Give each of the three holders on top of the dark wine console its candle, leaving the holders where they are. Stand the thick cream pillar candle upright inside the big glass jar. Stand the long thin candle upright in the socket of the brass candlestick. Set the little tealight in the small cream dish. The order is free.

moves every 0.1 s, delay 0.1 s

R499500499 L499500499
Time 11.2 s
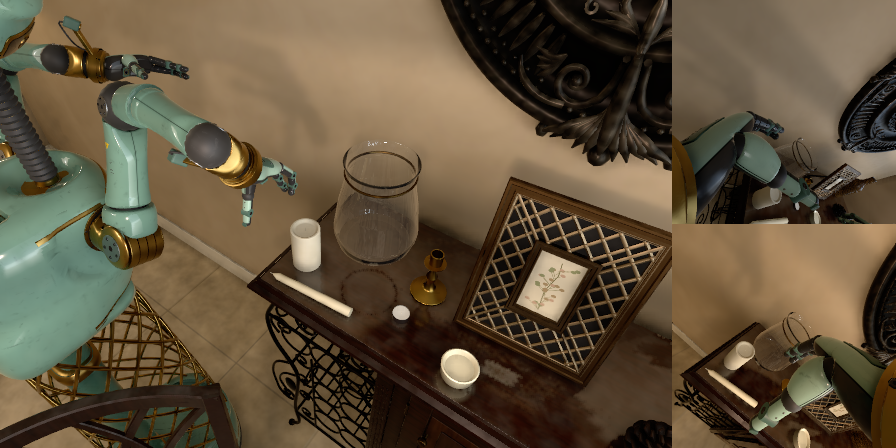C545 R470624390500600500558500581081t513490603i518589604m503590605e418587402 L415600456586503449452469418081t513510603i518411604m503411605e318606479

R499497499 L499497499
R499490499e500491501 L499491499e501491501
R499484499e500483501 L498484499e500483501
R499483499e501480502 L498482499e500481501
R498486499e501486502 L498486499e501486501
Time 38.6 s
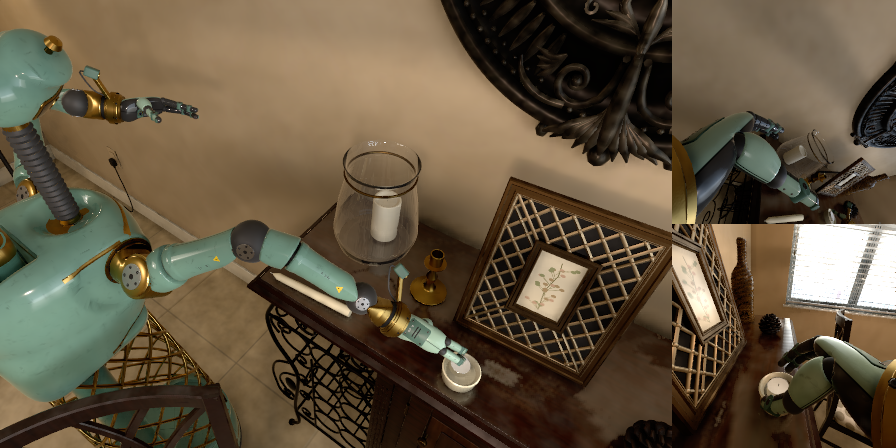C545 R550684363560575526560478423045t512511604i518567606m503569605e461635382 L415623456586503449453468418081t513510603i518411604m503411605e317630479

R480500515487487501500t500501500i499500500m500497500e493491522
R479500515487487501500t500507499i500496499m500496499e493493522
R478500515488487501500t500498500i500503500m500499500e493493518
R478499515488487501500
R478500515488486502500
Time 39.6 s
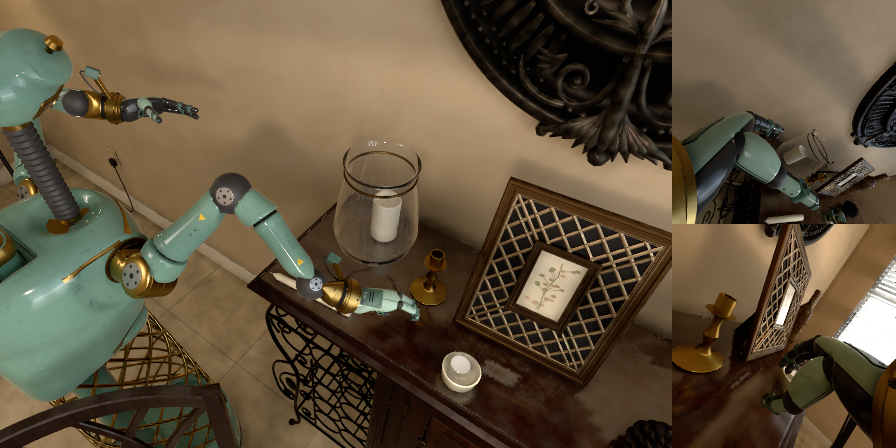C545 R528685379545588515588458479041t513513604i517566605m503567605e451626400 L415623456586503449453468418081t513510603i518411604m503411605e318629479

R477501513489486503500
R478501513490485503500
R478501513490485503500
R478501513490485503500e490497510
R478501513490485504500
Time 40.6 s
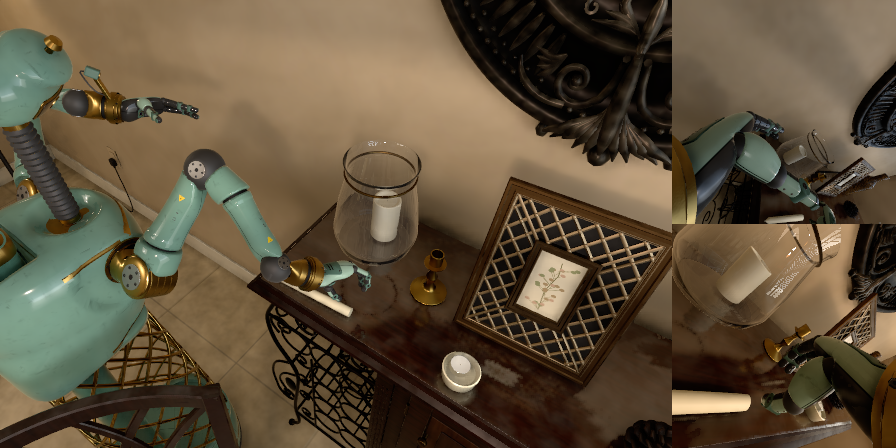C545 R504687393531595499585473545041t513513604i517566605m503567605e439620408 L415623456586503449453468418081t513510603i518411604m503411605e318629479

R478502511491484503500
R479503510492484503500
R479503510492484503500
R480504509492485503500
R481505509492485503500
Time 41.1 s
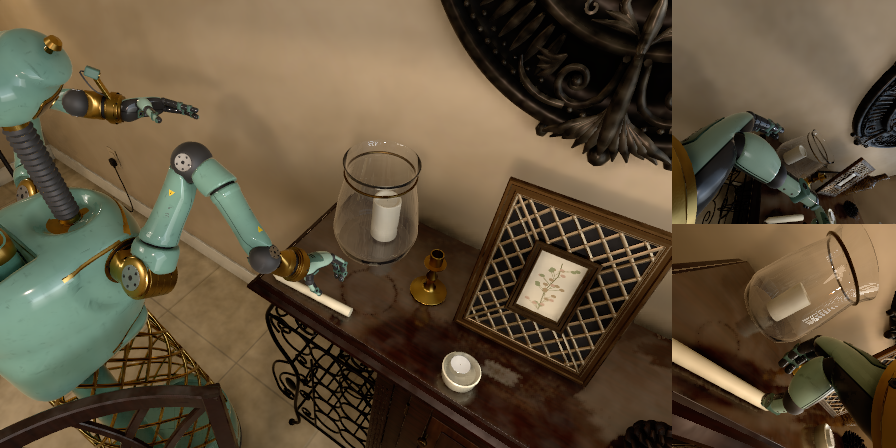C545 R493689399527596492569487572041t513513604i517566605m503567605e433619411 L415623456586503449453468418081t513510603i518411604m503411605e318629479

R484505507493486503500
R486505506495488502500
R490506504496491502500
R493506502496493502500
R497504500498496501500
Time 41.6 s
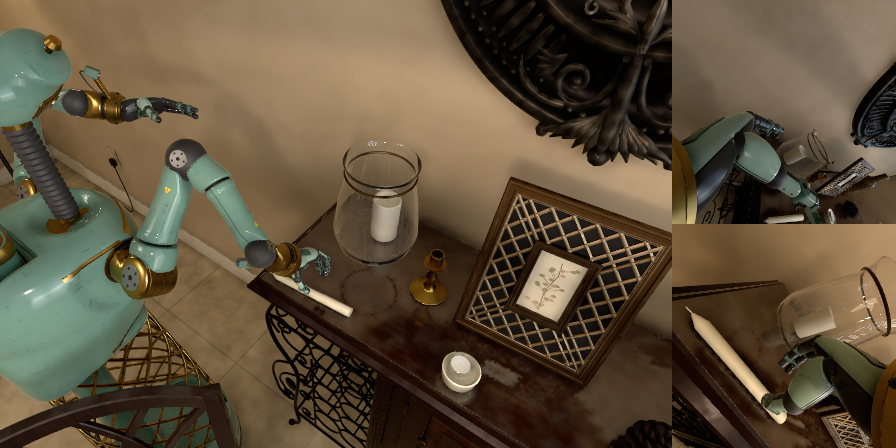C545 R486692402525596487553497585041t513513604i517566605m503567605e431619413 L415623456586503449453468418081t513510603i518411604m503411605e318629479

hold
R499500499500500500500
hold
R499501500
R499509500e507507505
R500518499
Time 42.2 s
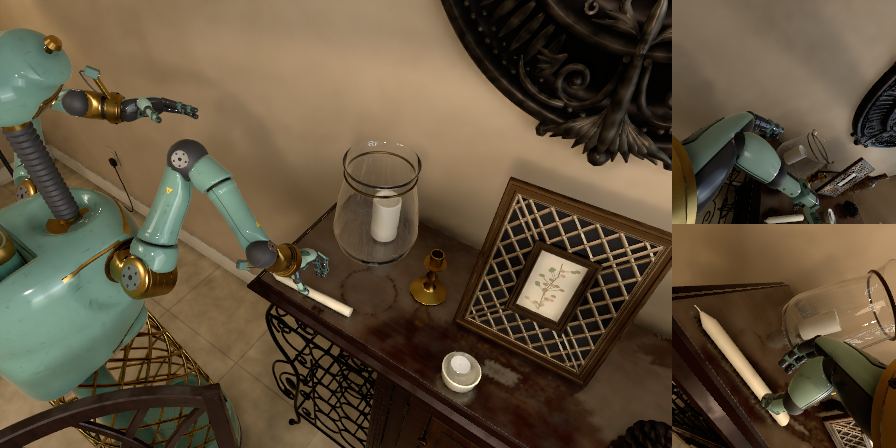C545 R486694402525596487552498586041t513513604i517566605m503567605e433620413 L415623456586503449453468418081t513510603i518411604m503411605e318629479

R501521499
R501519499
R499515499
R499511499
R499506499
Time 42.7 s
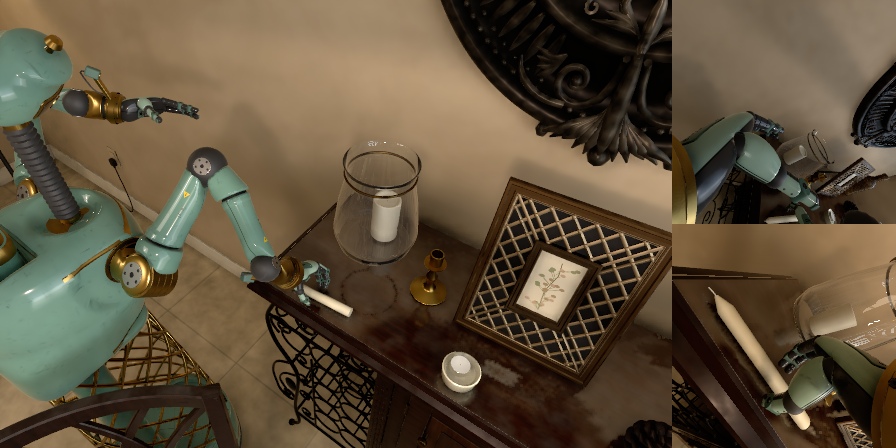C545 R487703402525596487552498586041t513513604i517566605m503567605e439625414 L415623456586503449453468418081t513510603i518411604m503411605e318629479

hold
hold
Rt500504500i501496500m500496500
Rt500505500
Ri501495500m500495500
Rt500504500m500496500
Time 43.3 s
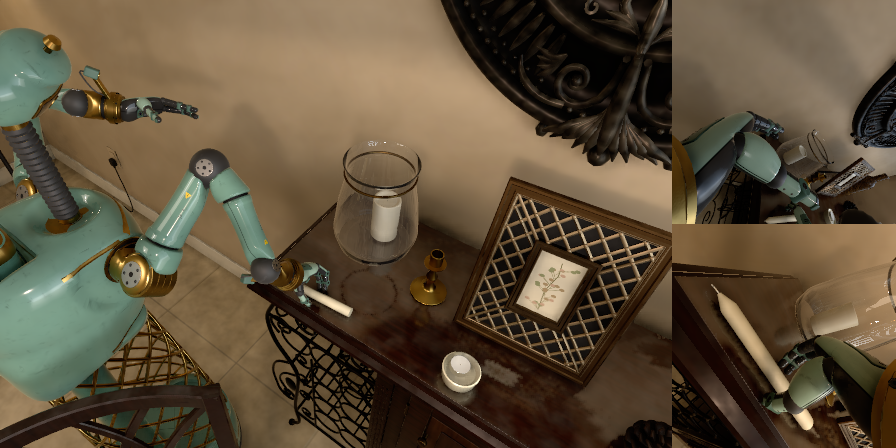C545 R487704402526596487552498586036t513516604i517565605m503563605e440625414 L415623456586503449453468418081t513510603i518411604m503411605e318629479

Rt500504500i500495500m500496500
Rm500496500
Rt500503500i500495500m500496500
Rt500503500i500495500m500496500
Rt500503500m500496500
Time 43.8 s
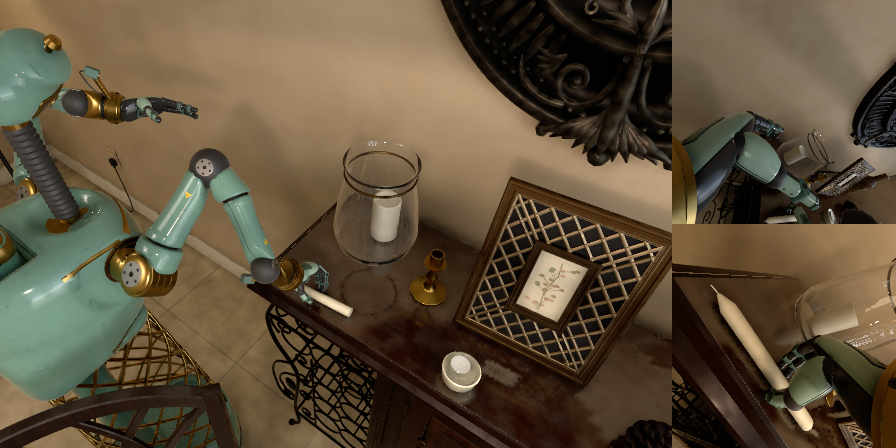C545 R487703402526596487552497586027t513520604i517562605m503557605e440625414 L415623456586503449453468418081t513510603i518411604m503411605e318629479

Rt500503500i500495500m500496500
Rt500503500i500494500m500496500
Rt500503500m500495500
Rt500499500i501493499m500501500
Ri501493500m500501500
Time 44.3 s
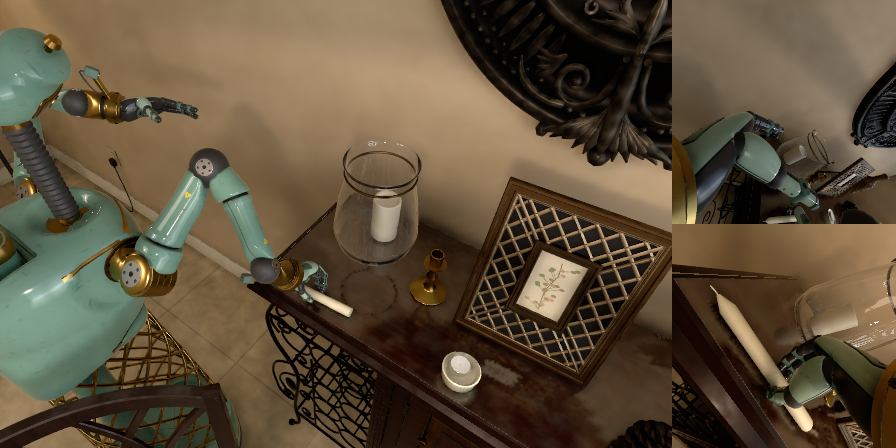C545 R487703402526596487552497586020t513523604i517559606m503553606e440625414 L415623456586503449453468418081t513510603i518411604m503411605e318629479

Ri501493500
Rt500499500i500494500
R499502498499500501500i500491499
Ri500491499
Ri500491499
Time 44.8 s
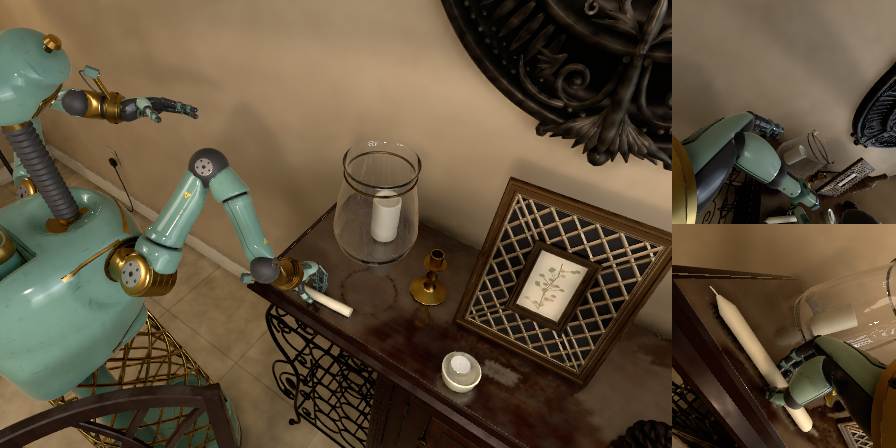C545 R487703402526596487552498586019t513521604i518552606m503554605e440625414 L415623456586503449453468418081t513510603i518411604m503411605e318629479

Rt500504499i500496498m500499499
Rt501508498i500494497m500497499
Rt501511498i500493497
hold
hold
